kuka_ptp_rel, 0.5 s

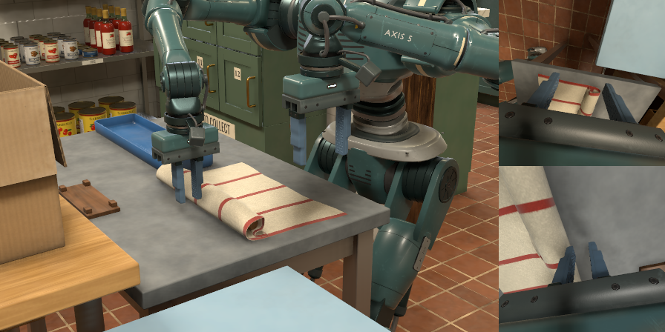R joints 101 4 -117 71 -70 69 -18, 515 5 38, 0 1 -100, 98 -20 0, 23. L joints 89 53 -73 100 92 -106 124, 464 273 168, 0 1 -100, 98 -20 0, 69. Torso joints 359. Base. Camera 1234 925 517, -65 -68 -35, -72 69 -2

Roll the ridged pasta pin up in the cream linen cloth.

R: PTP_REL {A1 6.26, A2 1.63, A3 -0.10, A4 20.07, A5 -1.68, A6 -4.16, A7 16.56}
L: PTP_REL {A1 -0.07, A2 0.00, A3 -0.04, A4 -0.01, A5 -0.05, A6 0.08, A7 -0.02}
